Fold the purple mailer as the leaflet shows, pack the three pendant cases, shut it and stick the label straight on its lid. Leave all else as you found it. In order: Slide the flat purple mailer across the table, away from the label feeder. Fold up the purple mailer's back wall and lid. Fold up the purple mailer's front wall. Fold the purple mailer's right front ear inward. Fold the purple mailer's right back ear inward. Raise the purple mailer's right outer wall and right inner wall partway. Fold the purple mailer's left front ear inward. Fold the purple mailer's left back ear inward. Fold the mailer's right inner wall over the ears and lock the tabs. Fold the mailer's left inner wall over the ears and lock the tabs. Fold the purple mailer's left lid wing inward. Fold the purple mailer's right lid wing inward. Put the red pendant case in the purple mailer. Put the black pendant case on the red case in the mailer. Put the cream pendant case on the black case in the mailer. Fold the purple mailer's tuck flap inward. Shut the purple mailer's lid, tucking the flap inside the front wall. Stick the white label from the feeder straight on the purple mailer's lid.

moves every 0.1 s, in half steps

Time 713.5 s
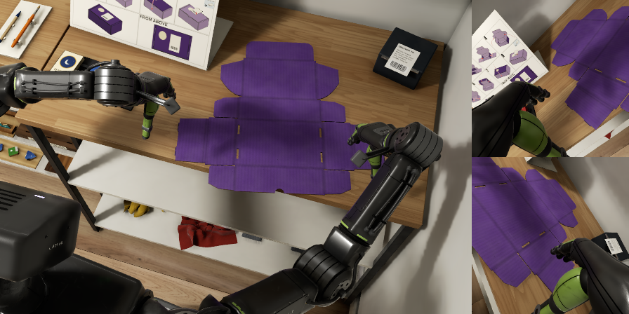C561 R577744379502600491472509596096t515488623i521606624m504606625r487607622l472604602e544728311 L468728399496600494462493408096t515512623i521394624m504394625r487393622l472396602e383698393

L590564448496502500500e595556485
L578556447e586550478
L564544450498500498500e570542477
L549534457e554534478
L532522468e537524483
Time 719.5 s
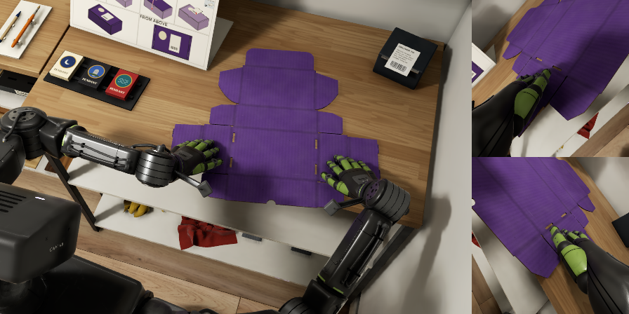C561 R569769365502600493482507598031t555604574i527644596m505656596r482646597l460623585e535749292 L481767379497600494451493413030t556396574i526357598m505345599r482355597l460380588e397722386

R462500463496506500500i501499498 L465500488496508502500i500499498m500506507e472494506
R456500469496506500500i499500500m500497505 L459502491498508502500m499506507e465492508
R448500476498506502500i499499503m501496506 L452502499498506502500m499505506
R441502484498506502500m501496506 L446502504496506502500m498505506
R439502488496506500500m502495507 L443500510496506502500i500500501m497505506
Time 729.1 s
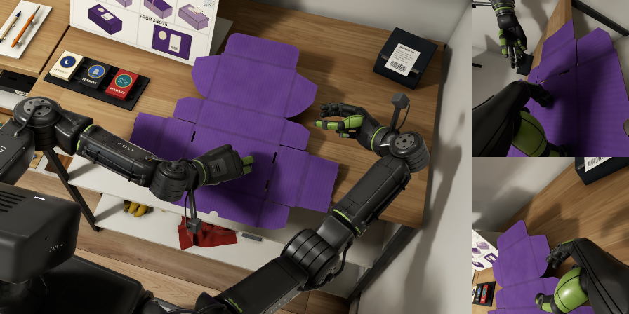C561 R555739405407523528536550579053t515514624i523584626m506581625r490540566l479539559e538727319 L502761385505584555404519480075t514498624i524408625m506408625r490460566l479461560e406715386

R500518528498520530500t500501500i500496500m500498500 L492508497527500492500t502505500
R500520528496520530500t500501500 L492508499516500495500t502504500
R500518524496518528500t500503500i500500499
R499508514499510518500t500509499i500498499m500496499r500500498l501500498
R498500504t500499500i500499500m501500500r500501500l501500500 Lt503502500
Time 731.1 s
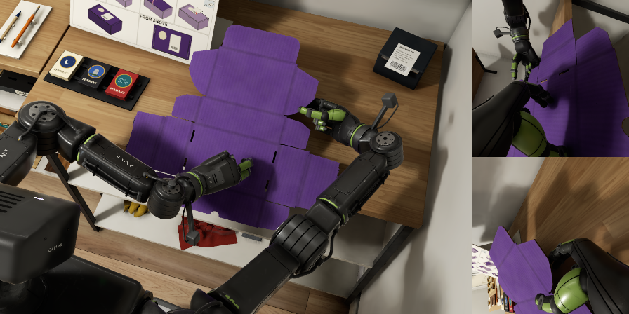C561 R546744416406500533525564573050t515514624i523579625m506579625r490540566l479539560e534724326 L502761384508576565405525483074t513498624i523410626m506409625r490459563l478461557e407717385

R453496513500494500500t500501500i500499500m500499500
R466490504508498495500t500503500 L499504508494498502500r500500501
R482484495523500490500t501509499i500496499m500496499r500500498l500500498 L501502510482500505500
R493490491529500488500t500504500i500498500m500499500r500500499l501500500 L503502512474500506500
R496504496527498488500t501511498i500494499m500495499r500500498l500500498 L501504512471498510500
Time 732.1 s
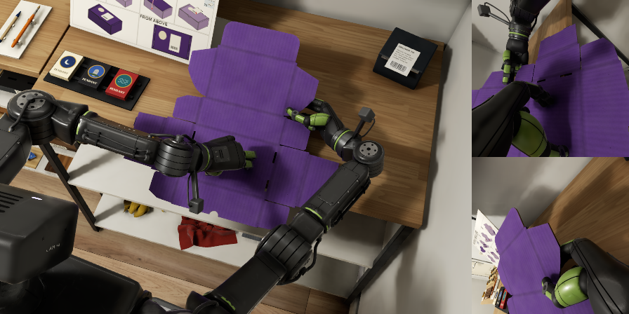C561 R538747416404506528528531591016t516538620i523570625m506567623r490540562l479540556e528733324 L503760385500595531403508478073t515498624i523413626m506408625r490460566l479461559e405710388

R497506492513498491500i501503501r500500503 L498510506500508528500i503487499
R495498492511498493500r500500503 L498510504516514527500i503486499
R495498490510498495500i501498500r500500503 L496514502525518520500i503485498
R495496492510498495500i501497500r500500503 L494516504527520512500i503485498
R493498491508496495500i501496500 L494518504530520506500i503484497
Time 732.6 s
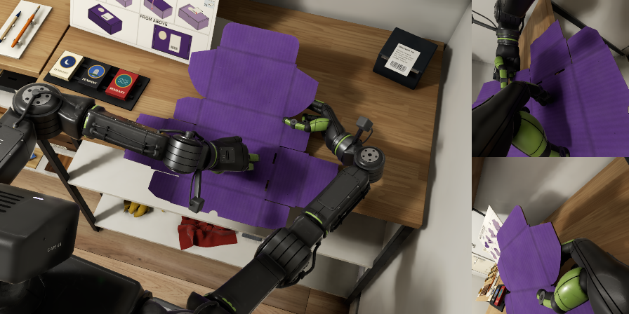C561 R538747414404510526528519594038t515521624i524576626m506572625r490541566l479539560e527735323 L503759387493589544400496492078t515501624i523410626m506405625r490460566l479461559e410705388

R493496491508496495500i500495499 L494516504532520502500i504484497
R493498491510498495500i500494499r499499502 L494516506532520502500i504484497
R493498491510498495500i500493499 L496516506530520502500
R493498491510496495500r499499501 L496516504530520502500e500500500
R493498491510496495500i499492499 L494516504530520500500i504495499e494502502
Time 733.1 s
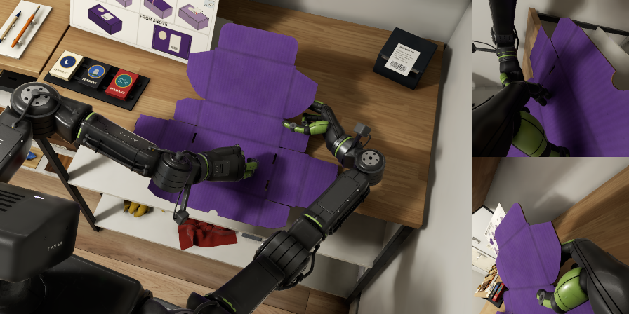C561 R538747412404513525526508596037t515521624i525575626m506572625r489540568l479539560e527737322 L503760388506573568401498511084t515501624i523399624m506405625r490460566l479461559e407705388

R495498492510496495500i499494499m500499500r500500499 L494516504528520496500i505497499e490510501
R495498490510496495500t500502500i499496499m500498500r501500498 L494520504525516488500i505498500
R495498490510496495500t500508499i499495499m500496499r501500497l500500498 L492524503519514479500i505500500
R493498485515494489500t501513498i499492499m500494498l501500497 L490522503513510483500i505501501
R490500477521490481500t501513497i499491498m500494498r500500497 Li505503501
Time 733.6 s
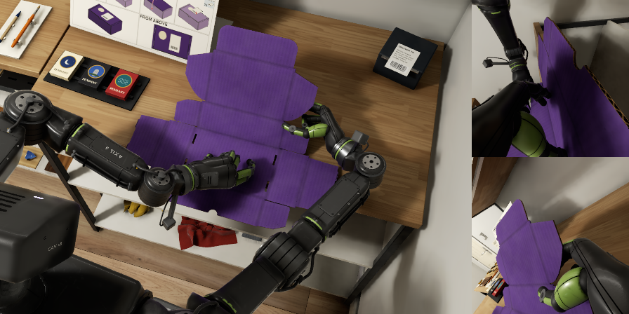C561 R537747410404517523523496597028t515528623i524573625m506568624r490540565l479539558e527738321 L503762390527555579404509526085t510501624i523398624m506405625r490460566l479461559e400713388

R488504473526488478500t500495501i500497500m500503501r500500501l500500501 Lt506499501i505505501
R488508475526486476500 Lt507499501i505507501
R486506473526484476500t499490502 L496510502t507499501i504508501
R484504471526484476500l500500501 Lt505497501i502505502m500501500
R484506469526484474500i500495499r500500501 Lt504492501i500507502m500503500r500500498l500499499
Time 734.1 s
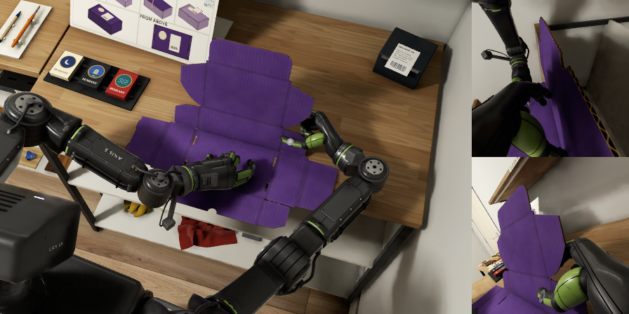C561 R535749403407533518507469595034t515523624i524574626m506571625r490540566l478539559e527739319 L503762390528554580404509527085t511502624i524399624m506405625r490460566l479461559e400713388

R486504467524484474500 Lt504488501i499509502m500505500r500500497l501500497
R487502463524486476500i500494499 Lt504486501i500510502m500505500
R485504457521486479500 Li501510502m500504500r500500497l501499497
R485508455521486483500i500494499 Lt505496501i502509501m500501500r500500497l501500497
R485512455523486484500i499493499 Lt505501501m500498500l500500498
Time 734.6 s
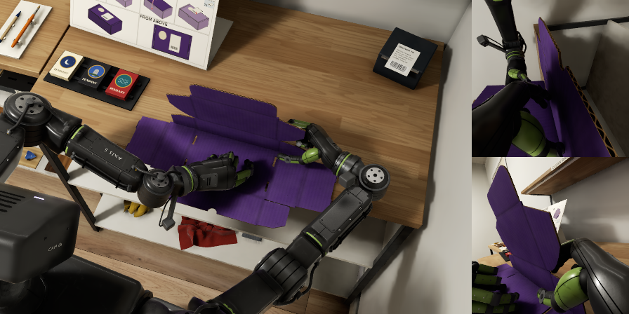C561 R532751393414548515486449585034t515523624i524573625m506571625r490540566l478539559e526744315 L503762390527554580404509527070t511492625i522402625m506411625r490460562l479460555e400713388

R485520455523484484500 Lt504503500i502506500m500497500r500500497l500499498
R487526459525482484500 Lt504504500m500497500r500499498l500499499
R492522471521486489500 Lt504505500i502504501m500498500r500499500l500499501
Li502503501m500498500r500499502l500500502
R501496508494502504500i499494499 Lt505506500l500501503
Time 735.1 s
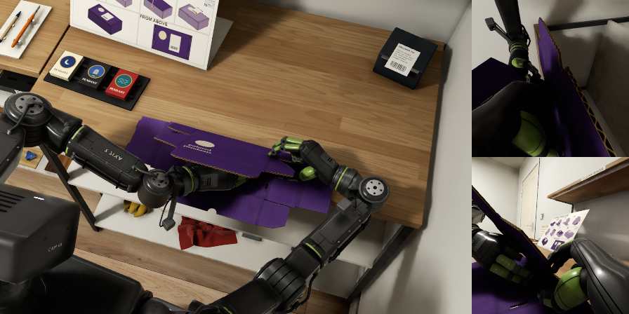C561 R530756385417554515471436571034t515523624i524572626m506571625r490540567l478539559e526747311 L503762390528554580404509527073t510494625i521403625m506408625r490459561l479460554e400714388

R506484528479510513500r500500499 Lr500500502
R509476543471516516500 Lr500501502l500501502
R511472545471518516500i500497500
R509478541471520516500i500499500 Lr500500502l500500501
R508488535469520512500 Lt505504500m500499500l500500501
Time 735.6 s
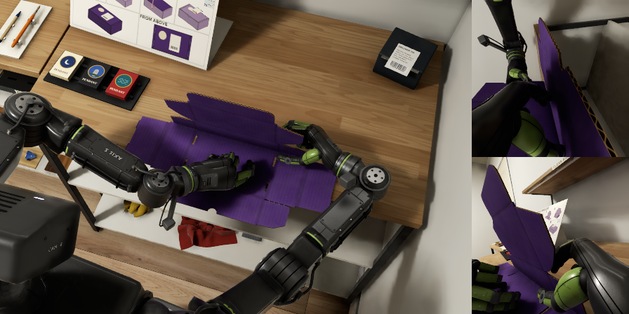C561 R533751395413547515490453588031t515523624i523566625m506571625r490540566l478539559e526743316 L503762390528554580404509527075t510495625i521404625m506407625r490460563l478461557e400713388

R506494530467518510500i501501500
R504496526467518510500i501502500
R504500524467518510500i501503500
R504502524467516510500t500499500i500503500m500501500
R502504522469516512500i500504500 Ll501500501
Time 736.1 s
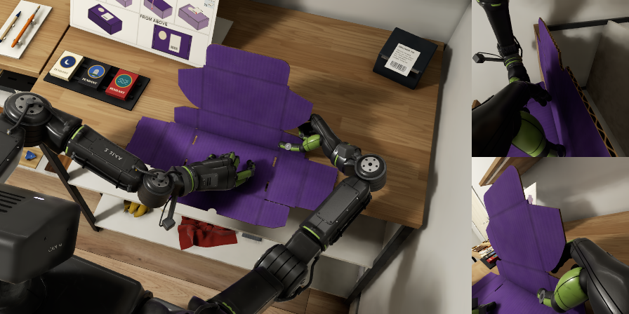C561 R534751402411543515508482598033t515523624i524569625m506571625r490540566l478539559e526742317 L503762390528554580404509527076t510496625i521404625m506406625r490459564l478461558e400713388

R503506520469516512500t500499500m500501500
R503506520467516512500t500499500m500501500
R503506520467518512500
R518504507475514508500
R541500491488506503500t500498500i500501500m500501500
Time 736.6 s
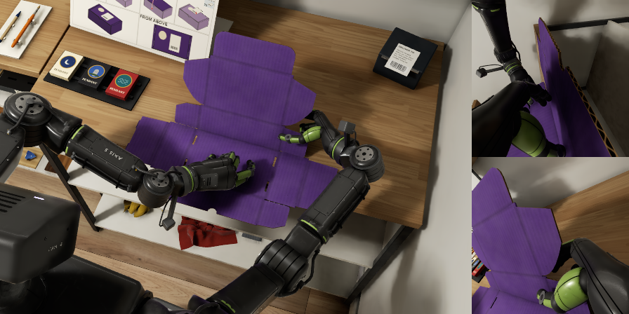C561 R537753407409538516522512597036t515521624i524572625m506573625r490540566l478539559e527740319 L503762390528554580404509527076t510496625i521404625m506406625r490459565l479461559e400713388

R558498480494502498500i500502500m500502500
R560498476
R560498476496502498500
R560498478496502498500
R543496483496500498500
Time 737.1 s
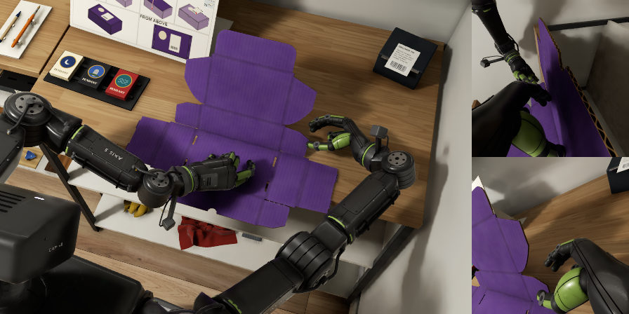C561 R554753402410539516524516596039t515520624i524574625m506574625r490540566l478539559e538728319 L503762390528554580404509527076t510496625i521404625m506406625r490459565l479461559e400713388

R517496491
R500498498
hold
hold
R496490494505502492500 L494494506494498504500
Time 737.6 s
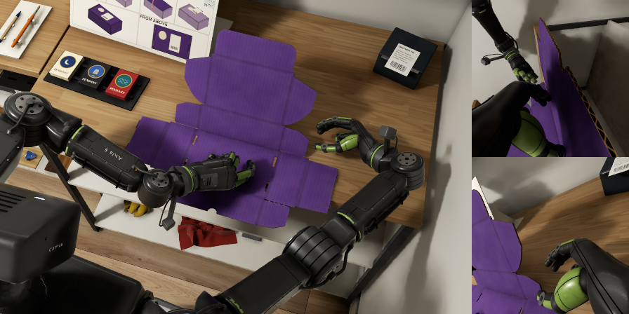C561 R556753401410541516524516596039t515520624i524574625m506574625r490540566l478539559e540724319 L503762390527554579404508527077t511496625i521404625m506406625r490459565l479461559e400713388

R495478488513502481500 L491474507488498505500
R493470481518502473500 L491462509481498507500t503503500
R492464477520502469500 L491468511473498508500t501503500i500499500m500499500r500501501
R490466473522502469500 L491482515467498510500t500505500i500496500m500496500l500500501
R486470471522502469500 L491490515465498512500t500506500i500495500m500495500e493446510
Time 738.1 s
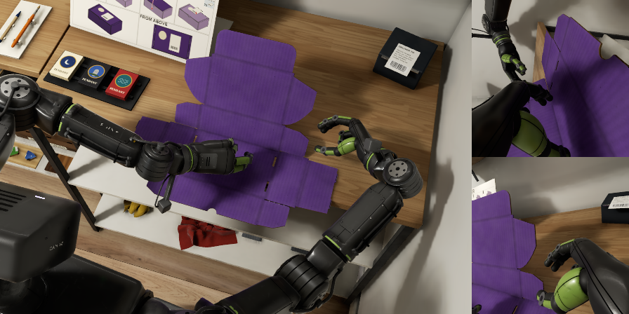C561 R555746395424559527528492596039t515520624i524574625m506574625r490540566l478539559e535739310 L501757393521573565403507524084t515503625i523403626m506404626r490460565l479461559e397703391

R482476465522502469500 L491492517463498511500t500506500i500495500m500494500
R475486452520502469500 L491494517463498511500
R468496440520502469500 L491494517463498511500t500503500i500497500m500496500
R463502431522502469500 L491494515463498513500
R459502429522502469500t500497500i500503500m500502500 L493492516463498511500t500503499i500497499m500497500
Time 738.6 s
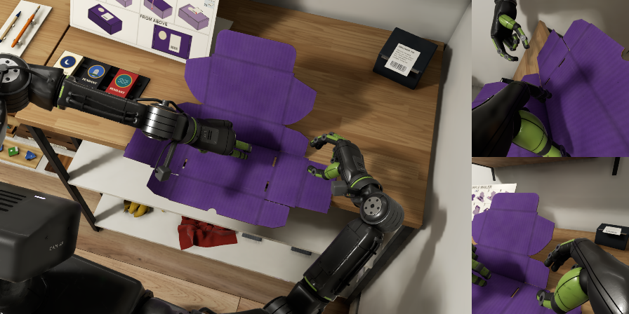C561 R549746381444572542524465591040t515520624i524574625m506575625r490540566l478539559e527755294 L498757397510593537402503520096t515508624i524398625m506397626r490460566l479461560e398689392

R455502429520500467500 L493494518463498511500
R449502428520500467500m500502500 L491498519465498512500t500504499i500497499m500497500
R445498428522502469500 L491504515467498510500
R439498428522502469500e423532428 L491512509473498508500
R439498428520500469500e417526430 L494522504484500505500
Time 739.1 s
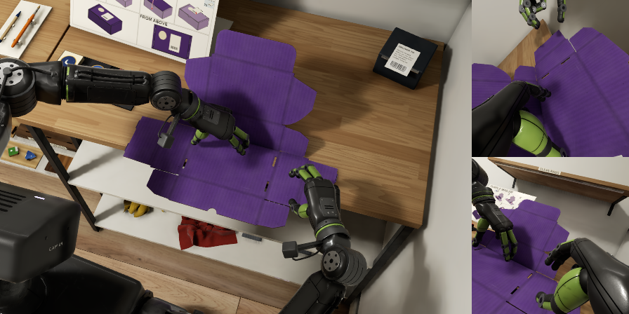C561 R536746362468575558512442581045t515517624i524577625m506577626r490540566l478539559e510766273 L497758400502600509402500518096t515513623i524394624m506394626r490460566l479461560e399692392

R436504433518500471500e426512409 L496528500492500501500
R428516447518502473500e436498385 L496532500
R416530462516502477500e438484377 L498526500
R407542478511500481500e440472388 Lm499498500
R408552490511500483500e451464402
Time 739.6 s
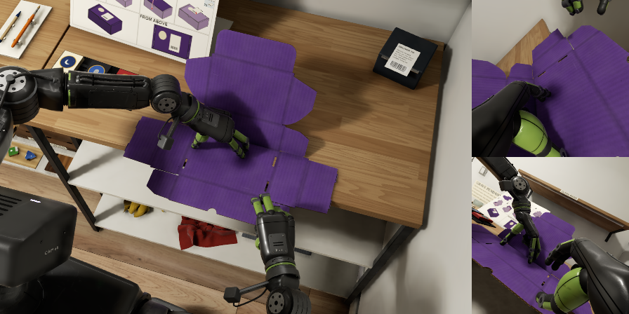C561 R515753350486571569498430571045t515517624i524577625m506577626r490540566l478539559e492764244 L497762400504600507402502518096t514513623i524394624m506395625r490460566l479461560e399697392

R418558498511502485500e468460414 Lt501499501
R437560508509502489500e482474449 L496520500t502499501m499497501
R470558526507500492500e496498496
R499550546504498496500e510518533 Lt502498501
R516530561e524526554
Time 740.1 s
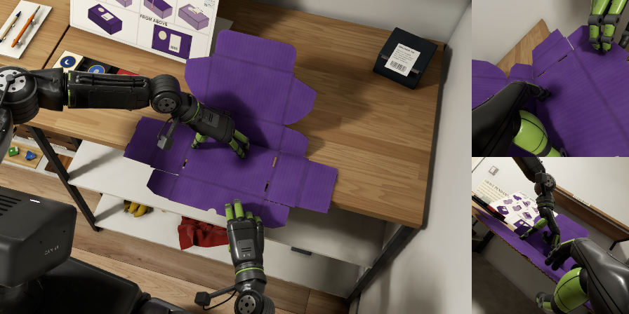C561 R505768357492567574492425566045t515517624i524577625m506577626r490540566l478539559e488761235 L497762400504600507402502518096t514513623i524394624m506395625r490460566l479461560e400696392

R518504553e537520545 Lm499496501
R509480521498500500500e531504514 Lt502498501m499496501
R500462496496502500500e506500500 L496520500500500506500t502498501
R496454494494504500500e489504509 Lt502498501m499495501
R500452504490506499500e490512525
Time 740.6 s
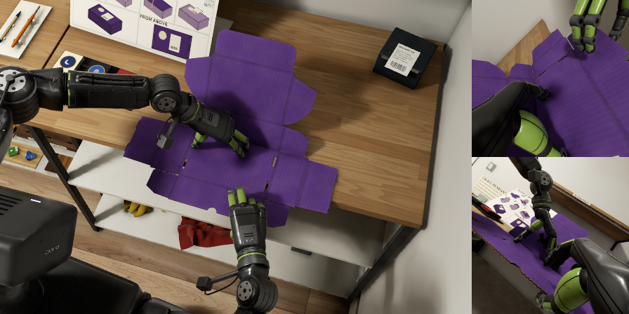C561 R506760360493569572493428569046t515515624i524577625m506577626r490540566l478539559e492763241 L497762400504600507402503518096t515512623i524394624m507395626r490460566l479461560e399697392

R503452516486508499500e497516544
R508456523482508501500t500503500m500499500e510520561 Lm498495500
R512460529482506505500t501513499i499496500m500495499r500500499l501500499e533518570
R516466535481504511500t502523496i499492499m500491497r500500497l501500497e551512578
R517470541481500517500t503535492i499487498m500487496
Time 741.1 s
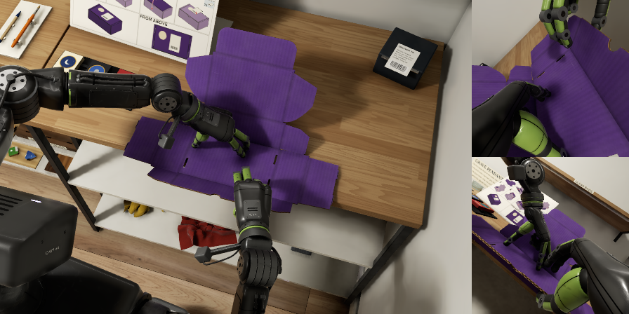C561 R509751367493580560500440580036t515520624i523571625m506570624r490540564l479539557e497768257 L497761400503600507402502518096t515513623i524394624m504393626r490460566l479461560e400696392

R519478547483496519500r500500497l501500497 Lt503498501m501497500
R521488550483496521500t503527492i499492498m500493498r500500497l500500498
R521496550482496523500t502514496i499498500m500498500r500500497l500500498 Lm502497500
R521504548484496523500t498484505i501506503m500507504r499501504l500500504 Lm503499500
R519510545488498521500t498479506r499501504 Lt501499500
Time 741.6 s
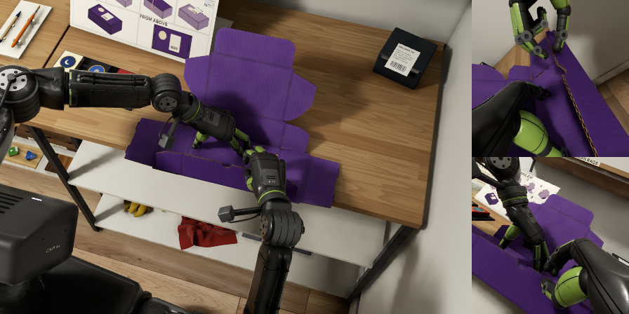C561 R514749379475585546508454589018t517533623i523567625m506566624r490540563l479539557e509766277 L497762400503600507402502517096t516511623i524394624m504391625r490460566l479461560e400696392

R517522541491500513500t497478505 Lm504500500
R512524533496500506500t497486502r500500502
R505516518 Lm504501501
R498504498t497499499 Lt500499501m504502501
R490492475505500492500t496502499 Lm503503501
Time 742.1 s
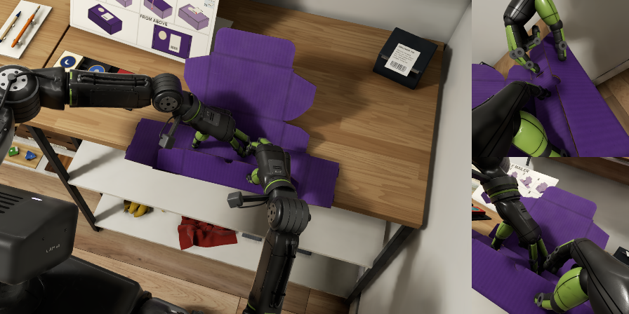C561 R515752383472585543510458590039t516515626i524569626m506569625r490540566l479539560e511765283 L497762400503600507401502517096t516512623i524394624m506390624r490460566l479461560e400696392

R483484459509500485500t496504499e481510461
R479484452513500481500t497505499 Lm502504502
R477490452515502479500t498503499i500503500m500503500 Li500499500m502505502
R477498454518502477500t499503499
R479506456518502477500t500500499i500505499m500505500 Lt500499500m502506502
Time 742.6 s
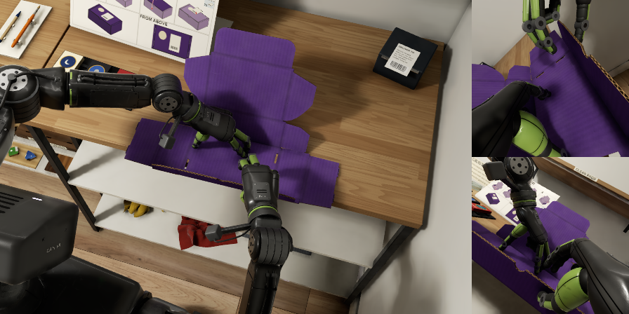C561 R510749371488582555502444583038t513519624i524572626m506572625r490540566l479539560e504768268 L497762400503600507402502517096t516512623i524395624m507391625r490460566l479461560e400696392

R479514456517504479500t501500500
R482516465515504483500t502500500i500502500 Li500499500m501507502
R489508481509502491500 Lt499498501
R496502496
Lm502508502
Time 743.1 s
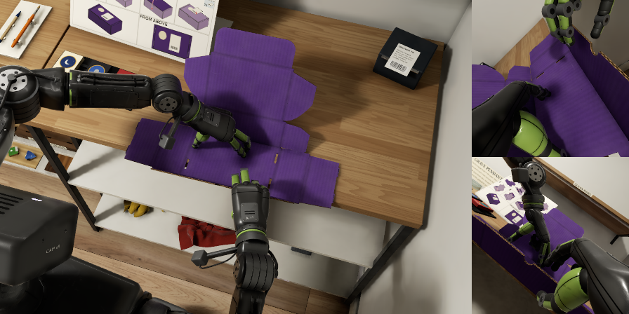C561 R508752365498578563498437578041t515519624i524575626m506575625r490540566l479539560e496767254 L497762400503600507402502517096t515513623i524394624m506391625r490460566l479461560e400696392

hold
Lm502508501
Lm502509501
R502500502 Lt500497500
Lm502509502
Lm502510502
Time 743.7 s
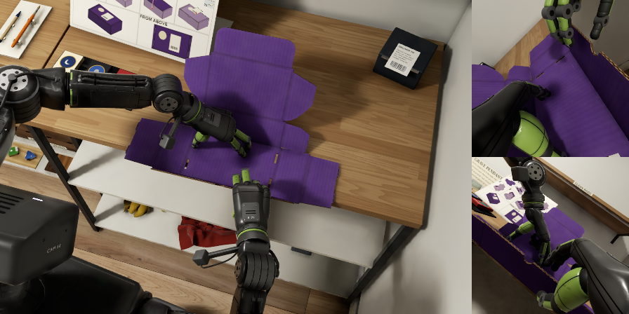C561 R509752365497578563498437578041t515519624i524575626m506575625r490540566l479539560e496767254 L497762400503600507402502517096t515514622i524394624m506392624r490460566l479461560e400696392

Lt500496501
Lt500496501
Lt500495501m501511502
Lt501494501m501510503
Lt501495501
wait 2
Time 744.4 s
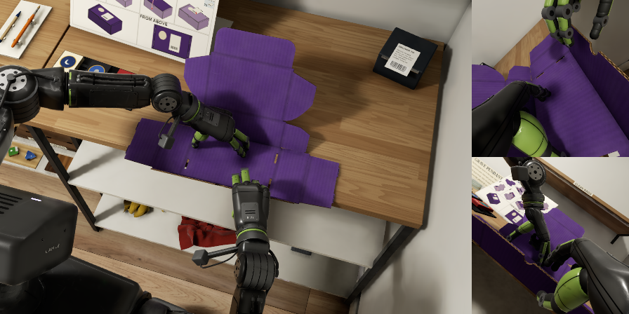C561 R508752365498578563498437578041t515519624i524575626m506575625r490540566l479539560e496767254 L497762400504600507402502518096t515512622i524394624m507395626r490460566l479461560e400696392

Lt500495501m501508502
Lt500495501
R508500501498500502500
R538500499487498511500e541496517
R569500495479496521500t500501500i500498500m500499500e578488525 Lm501507501
R585500492474496524500t501506499i500496499m500497499r500500499l500500499e594480527
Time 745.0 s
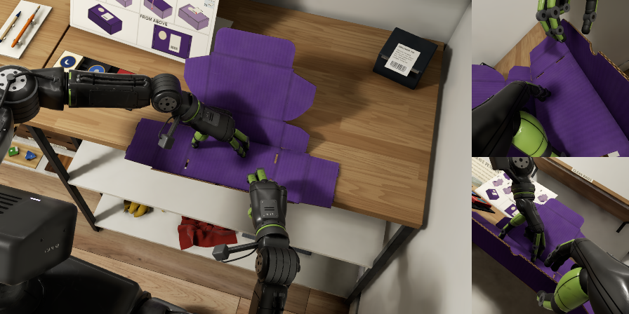C561 R518752364488584554503446584040t515519624i524573626m506574625r490540566l479539560e505766257 L497762400503600507402502517096t515512622i524394624m507395625r490460566l479461560e400696392

R581500492474496526500t500501500i500499500m500499500r500499500l500499500
R560502496474496526500t501507499i500497499m500497499r500500499l500500499
R540504501474498526500t500499500i500501500m500500501r500500501l500500501 Lm500506502
R526508506474498524500t500504500i500497500m500498500r500500499l500500499
R520510507474496524500t500497501i500501501m500500501r500500501l500500501 Lm500505502
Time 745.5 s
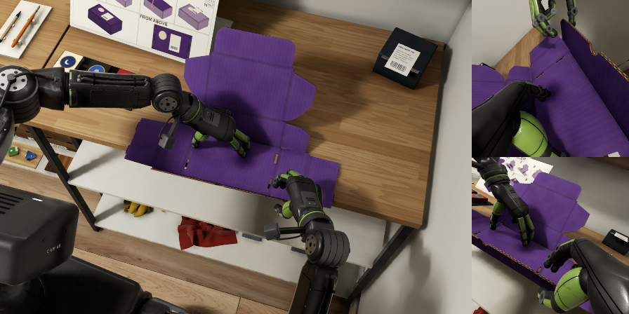C561 R530754363465588531510470595032t515524624i524571625m506572625r490540565l478539559e524759265 L497762400503600507402502518096t515512622i524394624m506395625r490460566l479461560e400696392

R518510507474496524500i500501500
R518510505474496526500m500501500 Lt501495501
R516512505474496526500t500499500 Lm500505502
R516510505478498523500
R508506505487498513500 Lm500504501
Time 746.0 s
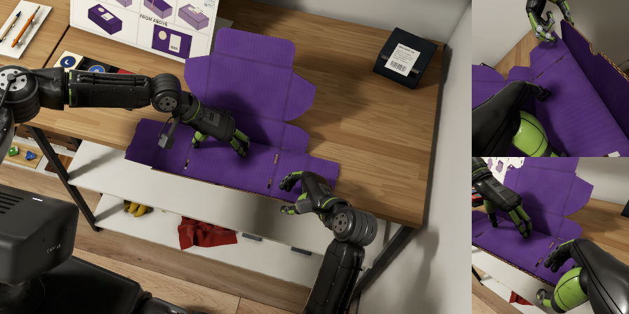C561 R534757364445583511511495599036t515521624i524572625m506573625r490540566l478539560e533754273 L497762400503600507402502518096t515511622i524394624m506395626r490460566l479461560e400696392

R502500502
hold
hold
Lm500503502
R500500502498500502500t500503500m500499500
R502502502494500506500t500511498i500496499m500495498r500500498l501500498
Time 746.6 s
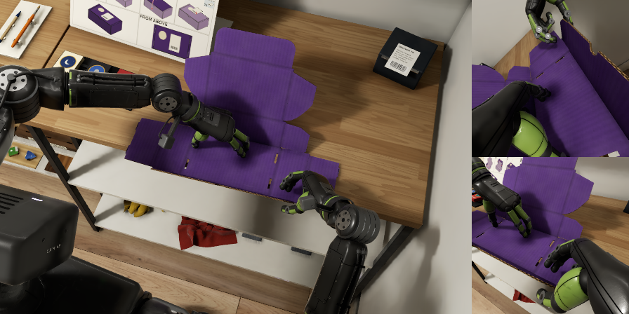C561 R534757364444582509510497599034t515523624i524572625m506572625r490540566l478539560e534753274 L497762400503600507402502518096t515511622i524394624m506394625r490460566l479461560e400696392

R505498508491500507500t500504499i500499500m500498499r500500499l501500499
R507490517t501511497i499494499m500494498r500500498l501500498
R506486530t500499501i500500501m500500501r500500501l500500501 Lm500503501
R505484544t500507499i500497500m500497500r500500499l500500499 Lm500502501
R496486554t501512497i500496499m500496499r500500497l500500497
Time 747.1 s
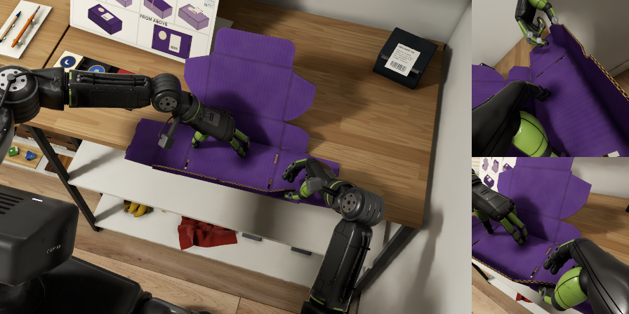C561 R536755371441581506510500599023t515529623i523568625m506567624r490540565l479539558e536750282 L497762400503600507402502518096t515511622i524394624m506394625r490460566l479461560e400696392

R482492555t500495501i500501500m500501501r500500501l500500501 Lt502496501
R467498548t500491502l500500502
R453502537t500487502r500500502l500500502
R444504520t501493501r500500501l500500501e473518514 L494522496
R442506504t501496500 Lm500501501
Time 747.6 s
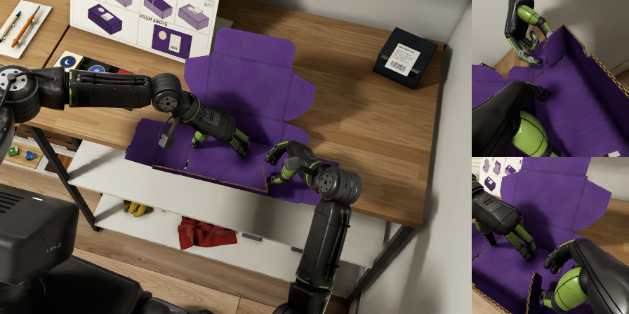C561 R525755381442581506510500599033t514520625i523570625m506569625r490540566l478539560e533751291 L497762400503600507402502518096t515511622i524394624m506395625r490460566l479461560e400696392

R445514490t502499500
R450522476t502500500
R463518477t502501500
R483508487t501501500
R512494505t501501500 Lm500500501
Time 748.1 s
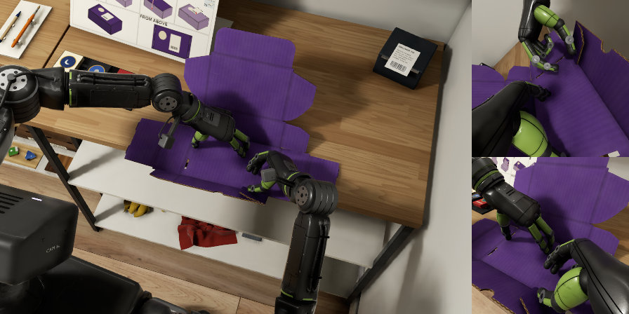C561 R516758377442581506511500599031t516523624i523570625m506569625r490540566l478539560e528756286 L497762400503600507402502518096t515511622i524394624m506394625r490460566l479461560e400696392

R545476523
R568468525
R579476512t499501500
R584490498
R583504486
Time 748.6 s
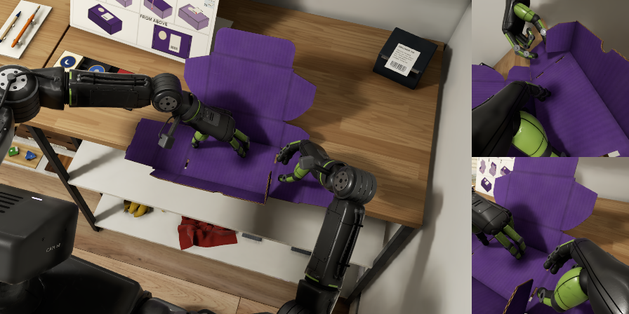C561 R535754380441581506510500599030t515524624i523570625m506569625r490540566l478539560e536749291 L497762400503600507402502518096t515511622i524394624m507394625r490460566l479461560e400696392

R583510492t500498500i500503500m500504500
R582512510t500497500 Lm500499501
R576512529m500503500
R567514541
R552514554
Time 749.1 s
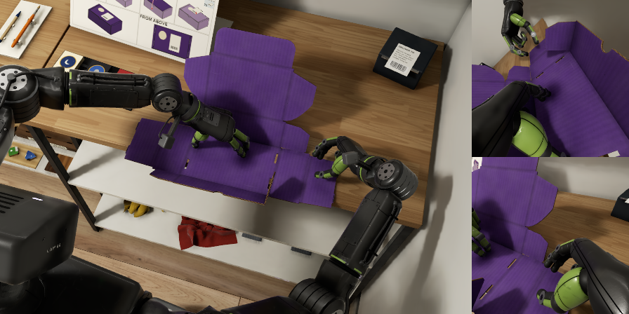C561 R556758386441581506510500599036t515521624i523572625m506573625r490540566l478539560e542739299 L497762400503600507402502518096t515511622i524394624m507394625r490460566l479461560e400696392

R535514569
R511510569
R482506551
R460502533
R448500522 Lt501496501m499498501
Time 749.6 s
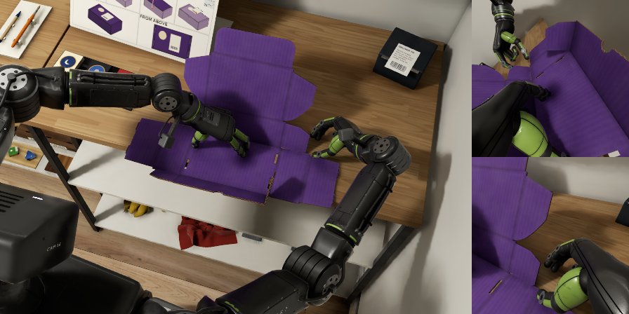C561 R553760400441581506510500599036t515521624i523572625m506573625r490540566l478539560e540732312 L497762400503600507402502518096t516511622i524394624m507394625r490460566l479461560e400696392

R455496507t500503500m500498500
R473490488t501511498i500496499m500495498r500501498l501500498
R484484471t500504499i500499500m500498499r500501500l501500500
R481478459t501511498i500495500m500495499r500500498l501500498 Lt501496501
R469480456502500500500t501515496i499491499m500493498r500500497l500500497
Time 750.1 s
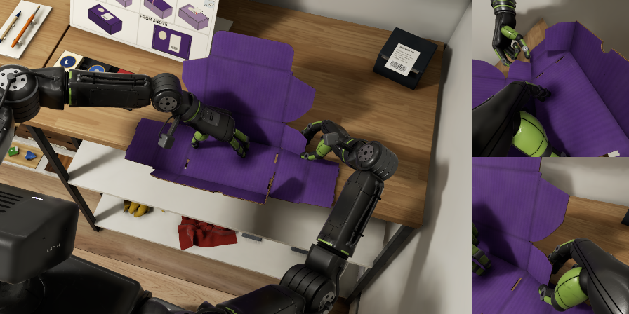C561 R546756394442581507511500599023t516531623i523570625m506568624r490540565l479539558e538739306 L497762400503600507402502518096t515511622i524394624m506394625r490460566l479461560e400696392

R454490463508498499500t501514496i499491498l501500497
R445500478516498499500t499490502i500501500m500503501r500500502l500500502
R440504494526498498500t498485504i501503501m500506503r500500502 Lm499497501
R439510510532498498500t498485503i502504501r500500502
R448514522534500496500t499495501i502503501m500502501r500500501
